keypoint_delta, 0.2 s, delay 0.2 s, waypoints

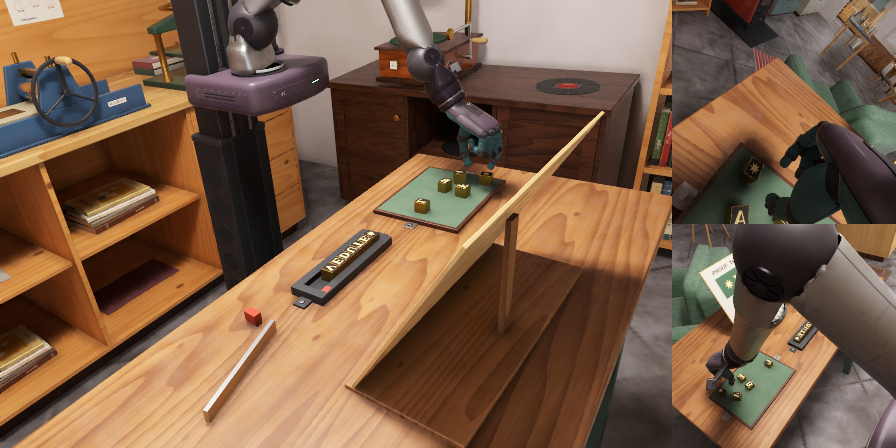R 264 458 1051, 0 100 0, 87 0 -50, 20, tips 15 22 124, 15 71 125, 6 43 74, -10 40 66, -21 39 59. Base. Camera 528, -4 48 87, 100 9 0

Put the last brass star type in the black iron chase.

R521500519495500503504500499t500500500i501500500m500501499r500500500l500500500
